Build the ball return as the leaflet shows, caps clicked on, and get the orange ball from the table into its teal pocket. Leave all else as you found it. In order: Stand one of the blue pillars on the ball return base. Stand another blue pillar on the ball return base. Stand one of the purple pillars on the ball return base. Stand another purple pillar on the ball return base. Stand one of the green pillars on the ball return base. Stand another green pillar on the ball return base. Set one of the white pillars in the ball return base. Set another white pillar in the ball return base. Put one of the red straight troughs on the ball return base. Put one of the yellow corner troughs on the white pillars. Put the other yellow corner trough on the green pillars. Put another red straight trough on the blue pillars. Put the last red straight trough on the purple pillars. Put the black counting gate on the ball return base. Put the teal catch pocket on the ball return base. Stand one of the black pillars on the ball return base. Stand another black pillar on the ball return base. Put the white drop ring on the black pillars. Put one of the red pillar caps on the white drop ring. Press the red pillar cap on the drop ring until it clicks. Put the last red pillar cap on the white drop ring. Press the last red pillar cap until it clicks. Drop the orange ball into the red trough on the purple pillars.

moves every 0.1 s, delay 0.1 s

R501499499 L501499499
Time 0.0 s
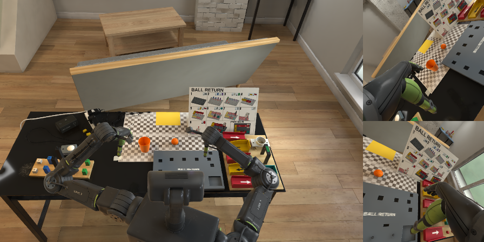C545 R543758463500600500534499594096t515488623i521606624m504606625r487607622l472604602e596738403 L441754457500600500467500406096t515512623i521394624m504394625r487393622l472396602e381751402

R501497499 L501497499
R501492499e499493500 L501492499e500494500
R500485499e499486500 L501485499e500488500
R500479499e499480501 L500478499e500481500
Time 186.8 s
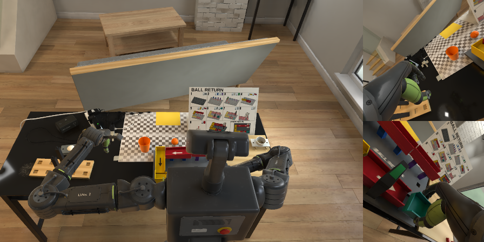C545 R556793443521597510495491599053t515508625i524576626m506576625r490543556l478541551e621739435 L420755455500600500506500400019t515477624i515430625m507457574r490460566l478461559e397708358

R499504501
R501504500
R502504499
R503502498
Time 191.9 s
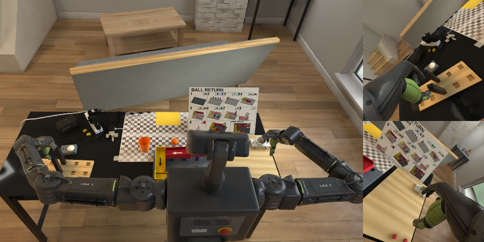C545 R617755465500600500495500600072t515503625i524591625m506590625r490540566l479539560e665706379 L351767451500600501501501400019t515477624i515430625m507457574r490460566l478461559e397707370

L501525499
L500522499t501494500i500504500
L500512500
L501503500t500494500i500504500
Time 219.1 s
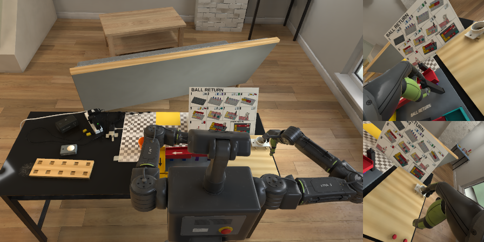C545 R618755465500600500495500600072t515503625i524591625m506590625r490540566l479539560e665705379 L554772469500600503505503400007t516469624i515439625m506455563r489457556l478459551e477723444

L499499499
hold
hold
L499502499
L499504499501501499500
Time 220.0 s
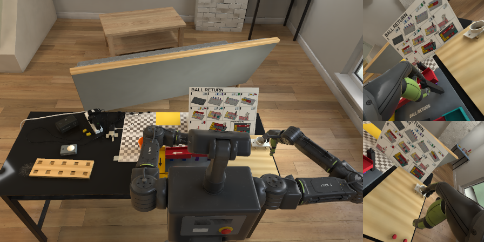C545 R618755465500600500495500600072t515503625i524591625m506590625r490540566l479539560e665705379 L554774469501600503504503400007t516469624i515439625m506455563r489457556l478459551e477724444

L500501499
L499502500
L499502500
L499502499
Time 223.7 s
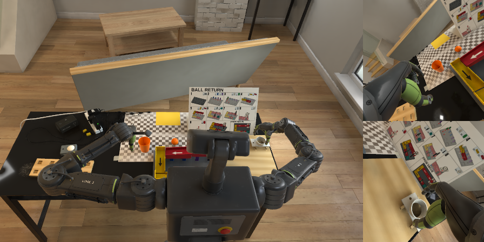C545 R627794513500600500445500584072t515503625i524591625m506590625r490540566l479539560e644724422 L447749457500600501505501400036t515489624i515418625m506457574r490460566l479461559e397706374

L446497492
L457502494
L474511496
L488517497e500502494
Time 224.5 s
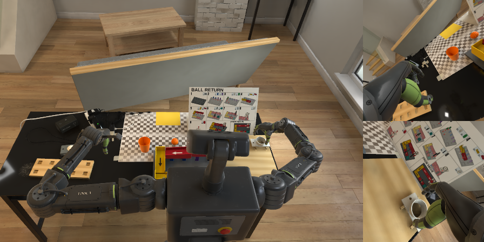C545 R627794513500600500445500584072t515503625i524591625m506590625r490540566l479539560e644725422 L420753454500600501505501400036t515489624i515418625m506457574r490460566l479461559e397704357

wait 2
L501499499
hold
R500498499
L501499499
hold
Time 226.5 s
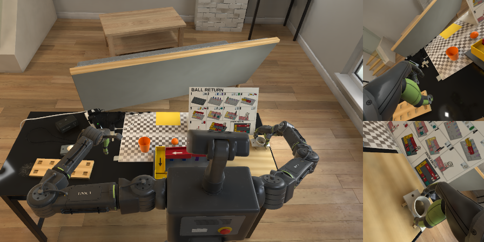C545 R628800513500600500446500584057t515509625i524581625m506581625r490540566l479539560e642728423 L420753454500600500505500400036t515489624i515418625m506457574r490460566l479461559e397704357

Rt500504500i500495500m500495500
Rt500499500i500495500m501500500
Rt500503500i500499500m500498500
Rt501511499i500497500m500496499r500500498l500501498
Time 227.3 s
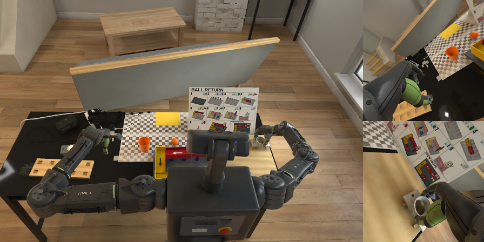C545 R628800513500600500446500584049t515513624i524576626m506577625r490540564l479539557e642728423 L420753454500600500505500400036t515489624i515418625m506457574r490460566l479461559e397704357

R494476496500504499500r500500497l500500498
R484472491499511499500r500500497l500500498e517476490
R476473487499516500500e517472489
R470478485500518500500r500501497l500501498 L500499499
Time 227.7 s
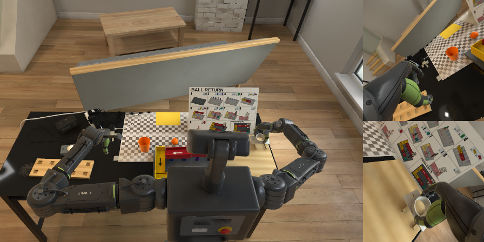C545 R624790511501600499454501589049t515512624i524576625m507577625r490540560l479539554e647722420 L420753454500600500505501400036t515489624i515418625m506457574r490460566l479461559e397704357

R469483484500519500500
R467483484499520501500
R465481483499522500500r499501498l500501499e501497499
R461479482500524500500e496498506
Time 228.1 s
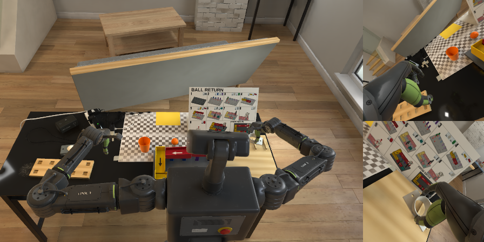C545 R610783504500600499480501598049t515512624i524576625m507577625r491541558l479540552e651714417 L420753454500600500505500400036t515489624i515418625m506457574r490460566l479461559e397704357

R458477481500526500500e491499512
R455475479500528500500r500502499l500501499e483499521
R453475478500529500500e477498527
R453475478500529500500e467497534
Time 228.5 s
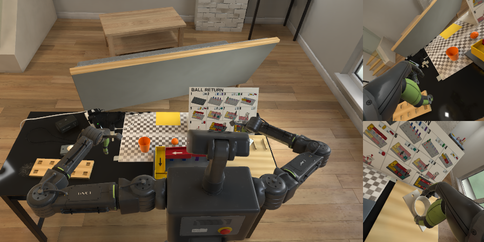C545 R591773496499600499519501598049t515512624i524576625m507577625r490542556l478542551e647713421 L420753454500600501505501400036t515489624i515418625m506457574r490460566l479461559e397704357

R452475477500529500500e459497537
R452475476499529500500e451496538
R452475476499528500500e447487536
R454476477499527500500e444477532
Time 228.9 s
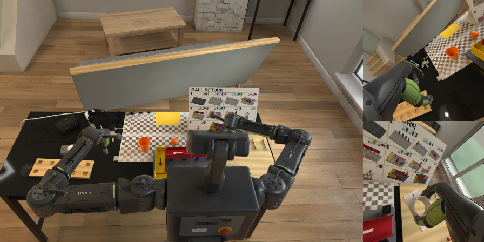C545 R571763487498600500558501581048t515512624i524575625m507577625r490543556l478542551e632712436 L420754454500600500505500400036t515489624i515418625m506457574r490460566l479461559e397704357

R460481479499524499500e447474524 Le500499500
R467489483499520500500e453478517
R480503489499513500500e470485509
R491511494499507500500e481492505
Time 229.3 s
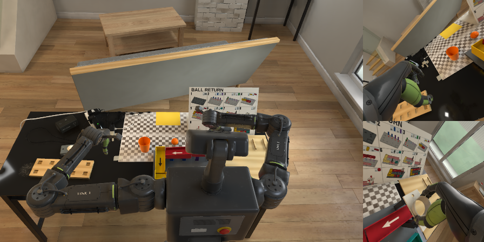C545 R554757480498600501581501559048t515512624i524575625m507577625r490543556l478542551e611703447 L420754454500600500505500400036t515489624i515418625m506457574r490460566l479461559e397704357

R498512497499503500500e491495502
R500507499500501501500e494496501
R500503499e499498500
hold
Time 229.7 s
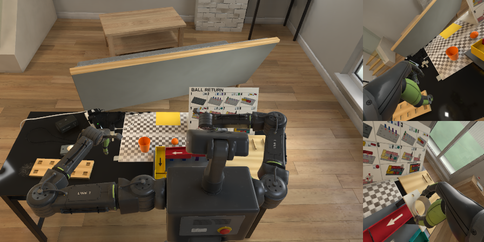C545 R553762479498600500584502555048t515512624i524575625m507577625r490543556l478542551e606700448 L420754454500600500505500400036t515489624i515418625m506457574r490460566l479461559e397704357

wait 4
R502499499
hold
R502499499
hold
hold
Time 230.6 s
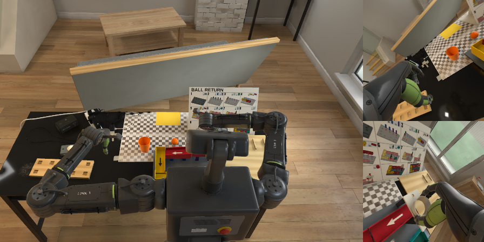C545 R553762479498600500583502555048t515512624i524575625m507577625r490543556l478542551e606700448 L420753454500600500505500400036t515489624i515418625m506457574r490460566l479461559e397704357

R501500499
R500504501500501499500
R499507502500502499500e491499502
R499506502e492493501
R500504502500501500500e492493501
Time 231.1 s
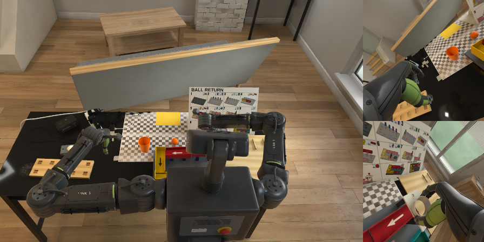C545 R553764479499600500584501554048t515512624i524575625m507577625r490543556l478542551e605700449 L420753454500600500505500400036t515489624i515418625m506457574r490460566l479461559e397704357

R500502500e494496501
R500501500e497493500
R501502499e496494500
R501502499e496495500
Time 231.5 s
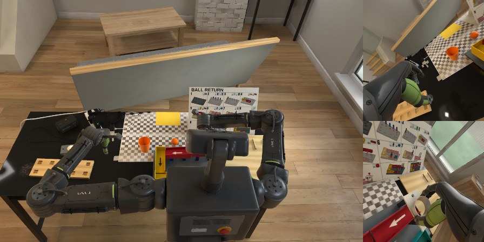C545 R552765480499600500585501553048t515512624i524575625m507577625r490543556l478542551e603697449 L420753454500600501505501400036t515489624i515418625m506457574r490460566l479461559e397704357

R501502499e498497500
R502503499
R501502499
hold
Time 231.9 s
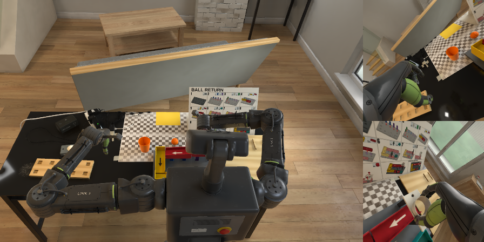C545 R552767480499600500585501553048t515512624i524575625m507577625r490543556l478542551e602696449 L420753454500600500505500400036t515489624i515418625m506457574r490460566l479461559e397705357

hold
R501499499
R501500499
R502505499
R502508499t501514499i499493499m500493499
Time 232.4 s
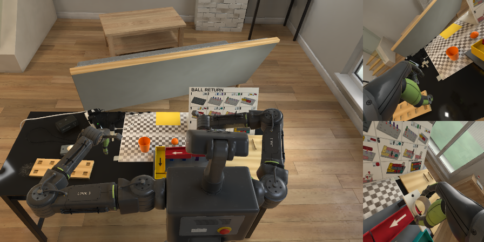C545 R552768480499600500585501553048t515512624i524575625m507577625r490543556l478542551e602696449 L420753454500600501505500400036t515489624i515418625m506457574r490460566l479461559e397705357

R502506499t500505500i500498500m500497500
Rt500499500i500501500m500501500
Rt500497500i500503500m500503500
Rt500496500i500505500m500505500
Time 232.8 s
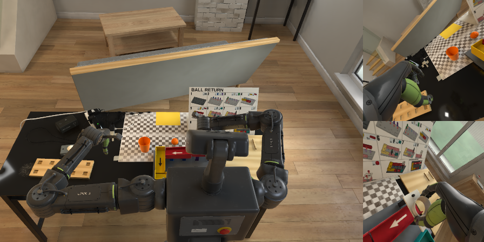C545 R552770480499600500585501553051t515511624i524577625m507578625r490543556l478542551e602697449 L420753454500600501505501400036t515489624i515418625m506457574r490460566l479461559e397705357

Rt500489500i500514500m500514500r500498504l500498504
Rt500493500i500512500m500511500r500499504l500499503
Rt500496500r500498507l501498506
R501497499t500501500l500500503
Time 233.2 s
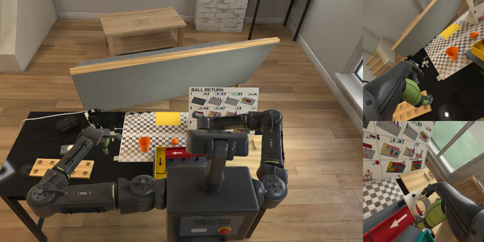C545 R552770480499600500585501553072t515502624i524589625m507590626r490541559l478540554e602698449 L420754454500600500505500400036t515489624i515418625m506457574r490460566l479461559e397705357

R501489499r500500504l500500503
R501480499r500500502l500500502
R501477499r500500502
R501480499e501482497
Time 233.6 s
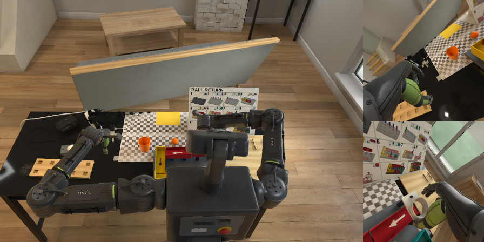C545 R552765480499600500585501553072t515503624i524590625m507590625r490541564l478540558e603696449 L420753454500600500505500400036t515489624i515418625m506457574r490460566l479461559e397705357

R501488499r500500501l501500501e498485498
hold
hold
R501499500l500499501
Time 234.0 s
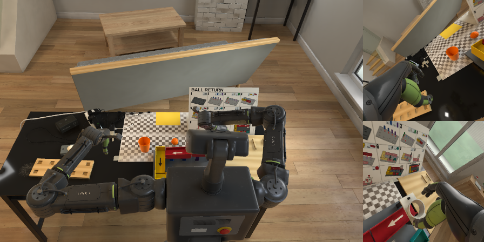C545 R552761480499600500585501553072t515503625i524590625m507590625r490541566l479540559e603691448 L420753454500600501505501400036t515489624i515418625m506457574r490460566l479461559e397704357

hold
Rt500498500i498502500m499494499
Rt500494500i496508500m498477491
Rt501488500i494511500m499458469
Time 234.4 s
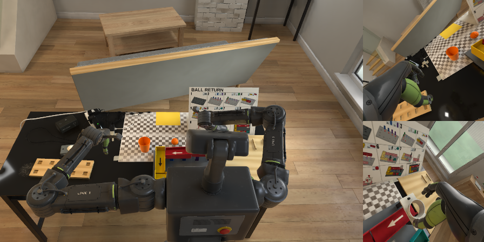C545 R552761480499600500585501553072t515502625i523591625m506587625r490541566l479539560e603691448 L420753454500600500505500400036t515489624i515418625m506457574r490460566l479461559e397704357

Rt501487499i494512499m500461455
Ri495507498
Rt500496499m501494482
Rm501498493
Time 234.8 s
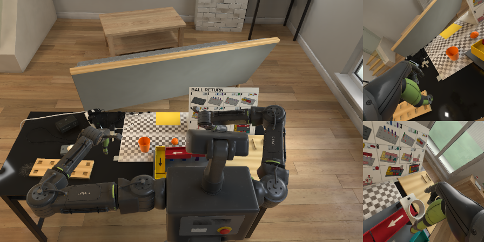C545 R552761480499600500585501553069t516489623i516603625m506544580r490541566l479539560e603691448 L420753454500600500505500400036t515489624i515418625m506457574r490460566l479461559e397704357

Rm501500495
R502498498t500505501i500495500
R508490496t500511501i500489500
R516485492t500514501e514484493
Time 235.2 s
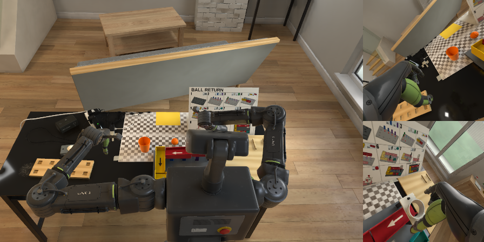C545 R553760480499600500585501553064t515491624i515597626m507543574r490541566l479539560e603691448 L420754454500600500505500400036t515489624i515418625m506457574r490460566l479461559e397704357

R531497485t500513500e525483489
R543514478t500512500i500492499e537494487
R550523475500500500500t500512500i500487500
R552526475t500512500i500487500
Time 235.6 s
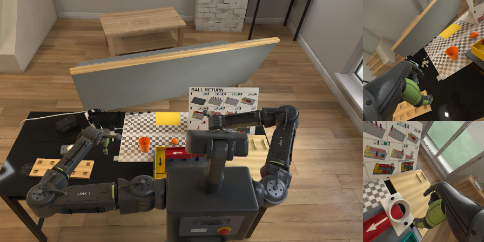C545 R567762472499600500584501554042t515507624i515586625m507543574r490541566l479539560e613686443 L420753454500600501505500400036t515489624i515418625m506457574r490460566l479461559e397705357

R552527475t500511500i500488500
R551526474500499499500t500509500i500489500
R552526474t500509500i500495500
R551526474t500503500i500496500e546524464
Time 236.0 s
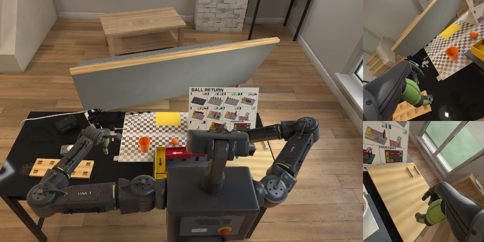C545 R589773461499600500584501554022t515520624i515571625m507543574r490541566l479539560e633692434 L420753454500600501505501400036t515489624i515418625m506457574r490460566l479461559e397705357

R552527473t500503500e549531454
R552527473t500501500e546534446
R551526474499500499500t500507499i500493499m500500499r500500499l500500499e539529440 Le500501501
R548524476t500503499i500497499m499500500r500499500e530520442
